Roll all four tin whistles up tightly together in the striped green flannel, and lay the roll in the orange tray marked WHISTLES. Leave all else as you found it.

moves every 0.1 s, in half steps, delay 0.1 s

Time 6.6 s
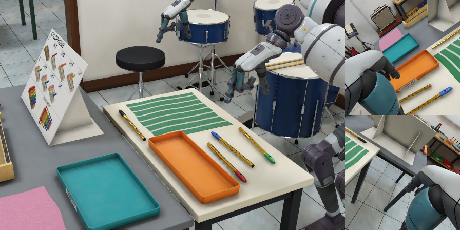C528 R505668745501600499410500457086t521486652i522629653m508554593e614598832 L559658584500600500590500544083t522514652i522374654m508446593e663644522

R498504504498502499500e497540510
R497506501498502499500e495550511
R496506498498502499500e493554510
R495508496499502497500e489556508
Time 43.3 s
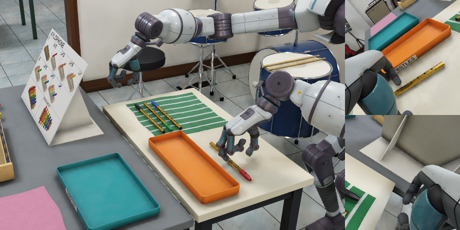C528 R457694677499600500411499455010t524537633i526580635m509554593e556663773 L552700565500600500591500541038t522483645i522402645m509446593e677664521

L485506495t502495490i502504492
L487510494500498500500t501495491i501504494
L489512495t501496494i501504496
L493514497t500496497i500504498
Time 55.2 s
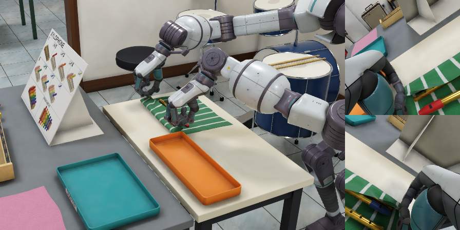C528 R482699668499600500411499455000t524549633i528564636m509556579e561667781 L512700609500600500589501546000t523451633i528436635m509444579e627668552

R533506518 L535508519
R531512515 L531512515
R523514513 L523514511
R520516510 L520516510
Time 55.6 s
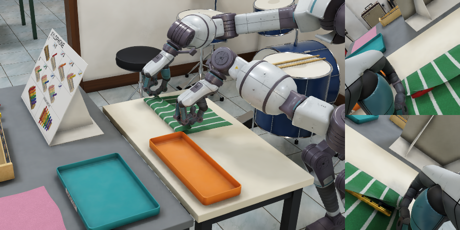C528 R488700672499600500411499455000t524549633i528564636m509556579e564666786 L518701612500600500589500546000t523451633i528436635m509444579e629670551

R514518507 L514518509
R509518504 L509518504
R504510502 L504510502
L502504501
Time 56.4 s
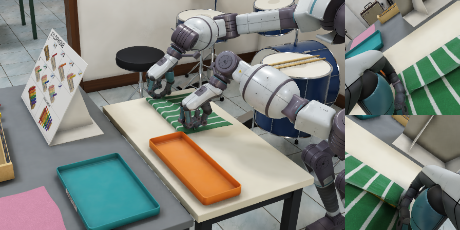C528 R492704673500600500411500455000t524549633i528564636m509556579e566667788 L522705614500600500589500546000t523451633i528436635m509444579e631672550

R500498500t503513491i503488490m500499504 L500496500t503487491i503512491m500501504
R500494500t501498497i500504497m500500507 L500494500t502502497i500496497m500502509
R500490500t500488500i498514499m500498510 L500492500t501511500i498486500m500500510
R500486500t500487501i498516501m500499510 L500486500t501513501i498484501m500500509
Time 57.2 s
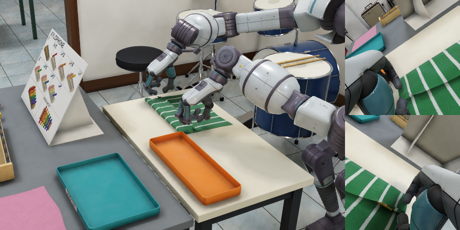C528 R493697674499600500411499455011t524537633i526581635m509554592e566665790 L523698614500600500589500546010t524464633i526419635m509446592e631669549

R597498542e541474571 L596496540e527514480
R601500544 L603500540e527512480
R601504544 L603502540e525514485
R594510541 L594510536e520516490
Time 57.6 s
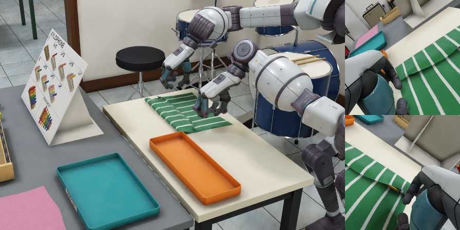C528 R512696682499600500411499455010t524537634i526580635m509554593e575659805 L542697622499600500589501546010t524463634i526420635m509446592e636672546

R570522529 L568520528
R544534519 L542534518
R518540509 L518540509
R503536504 L504536502501500498500
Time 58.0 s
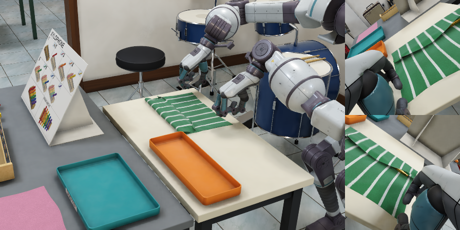C528 R525701688499600500411499455010t524537634i526580635m509554593e581657811 L554701627499600500589501546010t524463634i526420635m509446592e639676545

R500530500 L500530500
R500524500 L501524498
R500514500 L501514498
R500506500 L500506500
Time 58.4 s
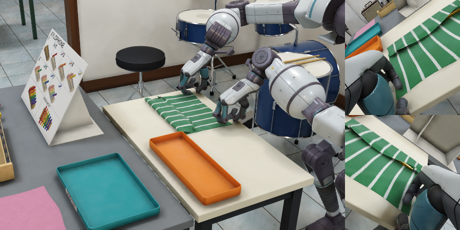C528 R525707688499600500411499455010t524537634i526580635m509554593e581659811 L554707627500600500589500546009t524463634i526421635m509446592e641679545

hold
hold
R498504499t500501500i500499501 L498504499t500499500i500501501
R496504498t500504500i501496501 L496504498t500496500i500504501
R495504497 L495504497
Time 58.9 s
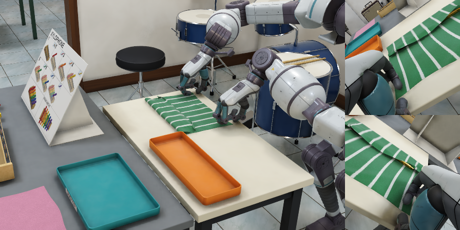C528 R525707688499600500411499455009t524537634i526579635m509554593e581659811 L554707627500600500589500546009t524463634i526421635m509446592e641679545

R495504497t500504500i500496501 L495504497t500496500i501504501
R496504498t500503500i500496501 L495504497t500497500i501504501
R497502496t500503500i500496501 L495504497t500497500i500504501
R496504498t500503500i501496501 L495504497t500497500i500504501
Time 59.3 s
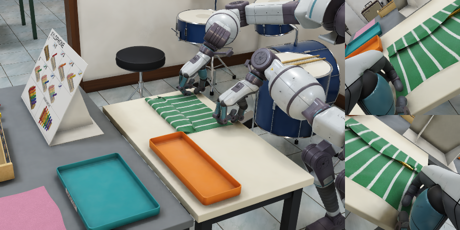C528 R524707687499600500411499455002t524541634i527573635m509554593e581659811 L553707627500600500589500546001t524458634i527427635m509446592e641679545

R495504497t500504499i501495500 Lt500496500i500504501
R495504497t500504499i501495500 L496504498t500496500i501504501
R495502496t500504500i500496501 L496504498t500496499i501504500
R497494496t500504500i500496500 L495496497t500495499i500504500e496490498
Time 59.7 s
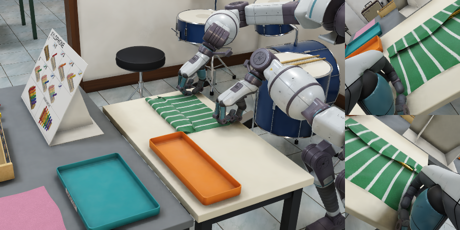C528 R523707687499600500411499455000t524545633i528568635m509554593e580660810 L553707626500600500589500546000t524455634i528432635m509446592e641679545

R496484498t500504500i500496500 L494486499t500495500i500504500
R493474497t500505500i501496499 L493474497
R489468495t500501499i500499499 L489468495t500499500i500501500
R486466491t501510494i502491494m500500498 L486468493t502491495i502509495m500500499
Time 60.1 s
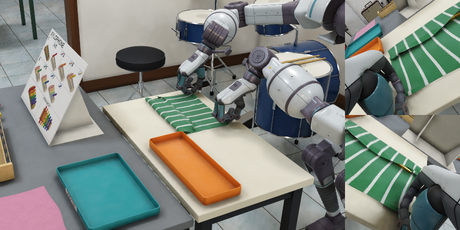C528 R522703686500600500411500455000t524547635i528566636m509554593e579659809 L551703626500600500589500546000t524452635i528434636m509446592e639676545

R486470493t503518489i504483489m500499496 L484472492t503482489i504517489m500500496
R489482495t504524485i505478484 L489482495t504476484i505522483
Ri505479486m500500496 L496492498t504477485i505522484m500500496
Rm500500496 Lm500500496
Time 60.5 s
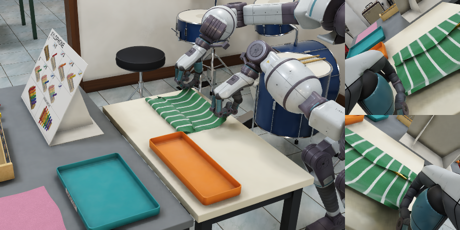C528 R519698685500600500411500455000t524549633i528564635m509553589e577659807 L549699624500600500589500546000t524450633i528435636m509446589e638674545

Rm500500496 Lm500500496
Ri505479484m500500496 Lm500500496
Rm500500496 Lm500500496
R498498499m500500496 L498498499m500500496
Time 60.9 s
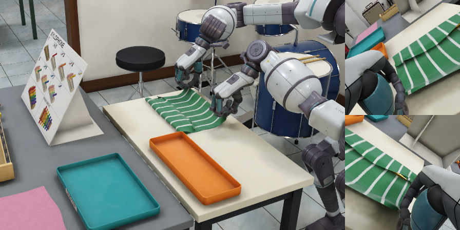C528 R519698685500600500411500455000t523548634i528564636m509554584e577659807 L549699625500600500589500546000t524450633i528435636m509446584e638674545

R485488495m500500496 L487488496m500500496
R469476490m500501497 L469476492m500499497e483478503
R449464482e471496468 L447462486e474468508
R434456475m500502499 L433456479m500498499e471466510
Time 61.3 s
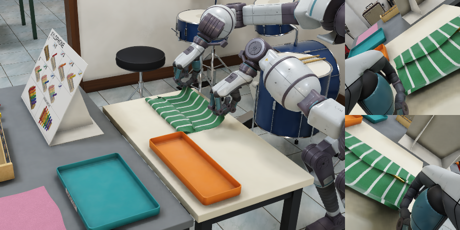C528 R515695683500600500411500455000t524548634i528564636m509554579e574659803 L545695623500600500589500546000t524450633i528435636m509445579e635670546

R423462467 L422462469e472470511
R419478461 L419480461e477476511
R416494458 L416496458e481484511
R414504457 L414504457e482490514
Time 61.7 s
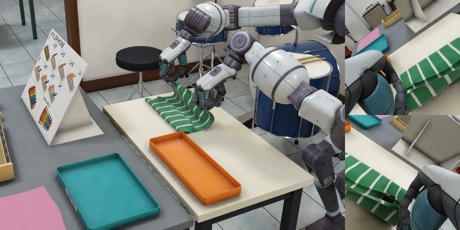C528 R500688676500600500411500455000t524548634i528564636m509556579e565661791 L529689617501600500589499546000t524450633i528435636m509444579e629665549

R418520458 L418518458e484498515
R422530460 L423530461e482502518
R433536468 L435536464e489506514
R444532473 L445532471e489506513
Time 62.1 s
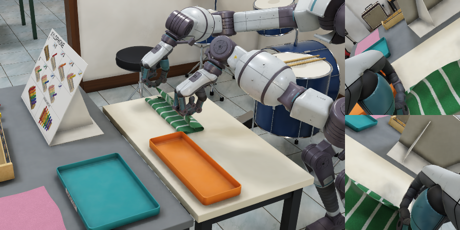C528 R483692668501600500411501455000t524548634i528564636m509556579e559664778 L513693609501600500589499546000t524450633i528435636m509444579e626664552

R453528477 L454530476
R457528479 L457528479
R460526481 L461528479
R466524484 L466524484
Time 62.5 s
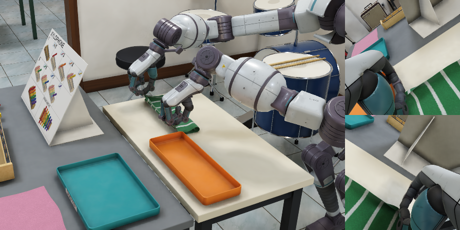C528 R475697664500600500411500455000t524548634i528564636m509556579e557666772 L504698604501600500589499546000t524450633i528435636m509444579e624665554

R474520485 L476522486
R480520490 L483520490
R489520495 L488520492
R493520497 L493518497
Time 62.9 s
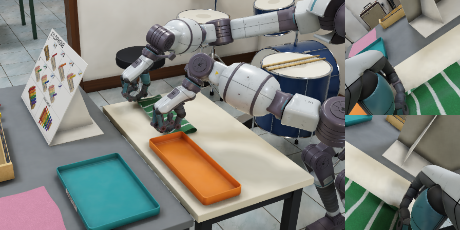C528 R468702661500600500411500455000t524548634i528564636m509556579e556669767 L498703601500600500589500546000t524450633i528435636m509444579e622667557

R496512498 L496512500
hold
hold
hold
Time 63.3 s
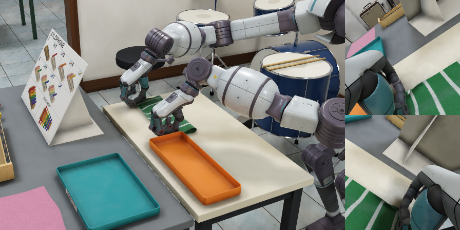C528 R468705660500600500411500455000t524548634i528564636m509556579e556669766 L497705601500600500589500546000t524450633i528435636m509444579e622668557

R500498500 L500498500t504478486i505521484
R500494500t503514491i503488490m500499503 L500494500t502487492i503512490m500501503
R500490500t501496499i499507497m500500507 L500490500t501505498i500493497m500502509
R502484501t501483500i498520500m500499512 L502484501t500518500i498480499m499500510e497486496
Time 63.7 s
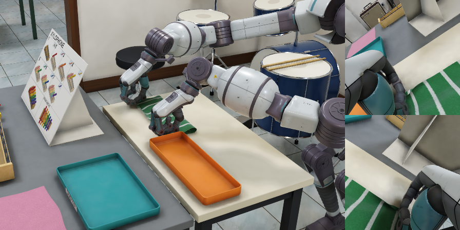C528 R468704660500600500411500455000t523548633i528565635m509555580e556669766 L497704601500600500589500546000t524451633i528435636m509444580e622668557

R509468504t501480501i497522500m500499511 L509468504t500521501i497478500m499502510e499480493
R520456510i498517502m499500507 L520456510m500500507e503480488
R547466527t500493500i499506500m499500503 L547466527t500507500i499494500e513494482
R570490540t500499500m500500501e525492568 L570488540t500501500e524510478
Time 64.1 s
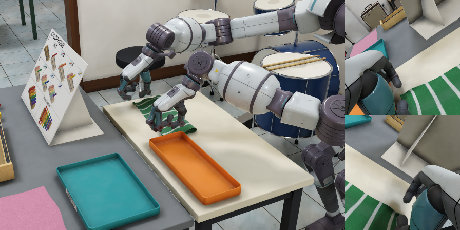C528 R470697662499600500411499455020t524530633i525587635m508555592e556666770 L500698602499600500589500546021t524471634i525413635m509446592e623665555

R562516537 L560516536e523520484
R536530522 L534532521
R513542506 L513540506
R500538500 L502538501i500500501
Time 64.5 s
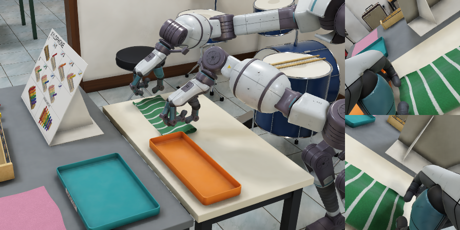C528 R481700668499600500411499455020t524530633i525587635m509554593e561667779 L510701608499600500589501546021t524470633i525413635m509446593e627669553

R500530500 L498530499
R502526501 L500524500
R502516501 L502516501
hold
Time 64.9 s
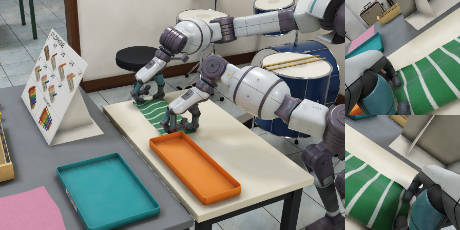C528 R481706668500600500411500455020t524530633i525587635m509554593e561669779 L510706608500600500589500546021t524470633i525413636m509446593e627671553

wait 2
Li500501500
Rt500501500i500499500 Lt500499501i500502500
R500504500t500505500i501495500 L502506501t500496501i501505500
R502504501 Lt500496500i501505500
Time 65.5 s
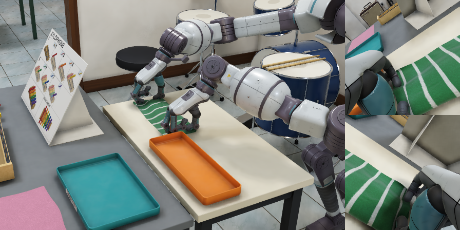C528 R481706668500600500411500455019t524531633i525586635m509554593e561669779 L510706608500600500589500546019t524469633i525414635m509446593e628671553

R504502502i501495500 L504506502i501505500
R504502502i500496500 L504506502t500498500i500505500
R503502504i500496500 L504506502i500505500
R503502504t499501501i500496501 L504506502t500498501i500505500
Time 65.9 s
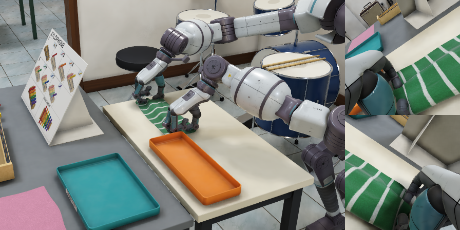C528 R482706668500600500411500455011t525536633i526580635m509554593e562669780 L511707609500600500589500546011t524465633i526421635m509446593e628672553

R504502502t500502501i501496501 L505506503t500498501i501505500
R504502502t500503500i501495500 Lt500497501i501505500
Rt500503500i501495500 L504506502i501505500
R503504504t500503500i500495500 L505504504t499498500i500505500
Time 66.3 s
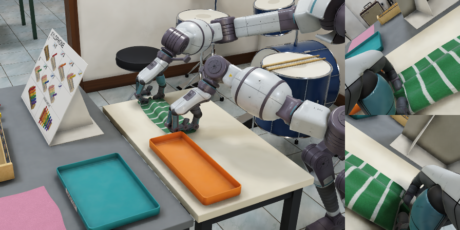C528 R483706669500600500411500455005t525539633i527574635m509554593e562669781 L512707609500600500589500546004t525461633i527427635m509446593e628672553

Rt499503500i500495500 Lt499497500i500505500
R504504502t499503500i500495500 L505506503t500497501i501505500
R504504502t500503501i501495500 L505506503t500496501i500505500
R504504502t500504501i501495500 Lt500496501i500505500
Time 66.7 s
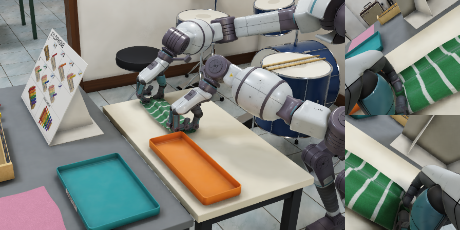C528 R483706669500600500411500455000t524542633i527569636m509554593e562669781 L513707610500600500589500546000t524458633i528432636m509446593e629672553

Ri501495500 L502506501t500496500i501505499
R502504501t500504500i500499499 Lt500496500i500500499
Rt500504498i500495497 Lt501500500i500501499
Rt501512494i502487492m500500497 Lt501492496i501509495m500500498
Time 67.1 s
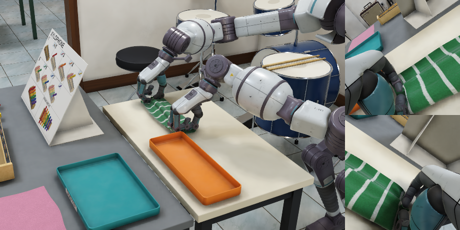C528 R484706669500600500411500455000t524545633i527568636m509554593e563669782 L513706610500600500589500546000t524455633i527432636m509446593e629672553

Rt503519489i505479487m500499496 Lt502485492i503517490m500501496
Rt503521488i505478485 Lt503478488i505522486
Rm500500496 Lm500500496
Rm500500496 Lm500500496
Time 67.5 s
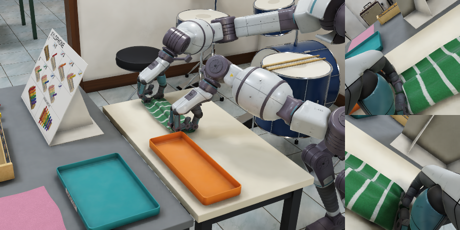C528 R484706669500600500411500455000t525546632i528566635m509554589e563669782 L513707610500600500589500546000t524454632i528435635m509446589e629672553

R500498500m500500496 L502498501m500500496
R502488501m500500496 L504490500m500500496e498488495
R505476503m500500496 L506478501m500500496
R509466504m500500496 L509468504m500500496
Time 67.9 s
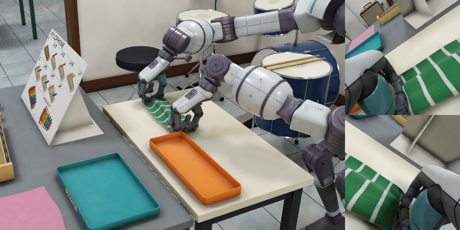C528 R484705669500600500411500455000t525546632i528566635m509554584e563669782 L513705610500600500589500546000t524454632i528435635m509446584e628672552

R511460505m500500496 L511460505m500500496
R509456504m500501497e497478507 L511456505
R507454503 L507456503m500499498
R504456502m500502499 L504458502m500498498
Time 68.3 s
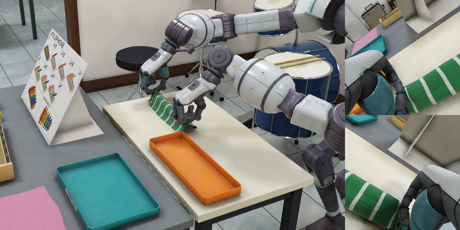C528 R486696671499600500411499455000t525546632i528566635m509555579e562665783 L516696611500600500589500546000t524454632i528435635m509446580e628667551

R502468501 L502468501
hold
hold
L500500500
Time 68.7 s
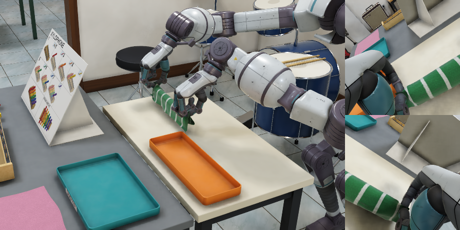C528 R487692671500600500411500455000t525546632i528566635m509556579e561664783 L516692611500600500589500546000t524454632i528435635m509444578e627666551

hold
hold
hold
hold
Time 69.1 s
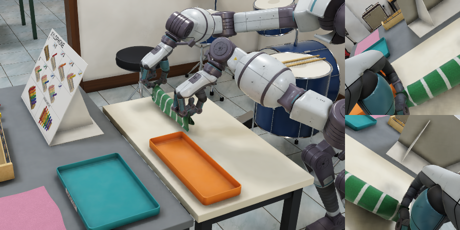C528 R486692671500600500411500455000t525546632i528566635m509556579e561664783 L516692611500600500589500546000t524454632i528435635m509444578e627666551

hold
hold
hold
hold
